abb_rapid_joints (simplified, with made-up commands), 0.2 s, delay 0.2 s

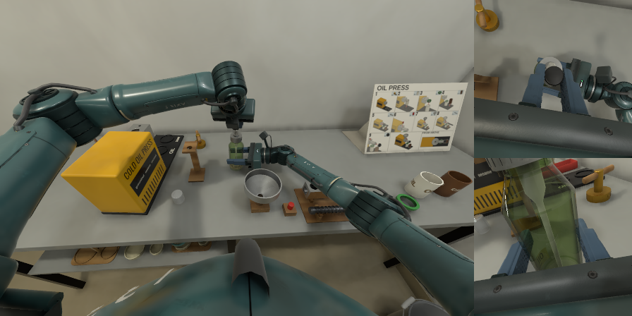R joints 54 14 -63 50 -41 52 -95, 587 53 60, 12 98 -17, 99 -12 0, 57. L joints 93 21 -84 97 -122 86 74, 563 35 221, 61 -2 -79, -3 -100 0, 22. Torso joints 375. Base. Head 3 43. Camera 111 5 489, 73 4 -68, 6 -100 0
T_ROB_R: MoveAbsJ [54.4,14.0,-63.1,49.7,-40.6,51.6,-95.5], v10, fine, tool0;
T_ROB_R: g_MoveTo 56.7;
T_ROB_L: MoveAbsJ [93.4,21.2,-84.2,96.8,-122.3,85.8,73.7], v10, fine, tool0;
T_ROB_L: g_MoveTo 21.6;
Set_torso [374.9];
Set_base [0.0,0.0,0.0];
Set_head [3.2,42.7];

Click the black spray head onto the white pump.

T_ROB_R: MoveAbsJ [54.0,13.7,-63.2,48.8,-40.9,51.9,-96.5], v40, fine, tool0;
T_ROB_R: g_MoveTo 47.1;
T_ROB_L: MoveAbsJ [91.0,19.9,-85.7,92.1,-124.6,82.1,71.7], v100, fine, tool0;
T_ROB_L: g_MoveTo 0.3;
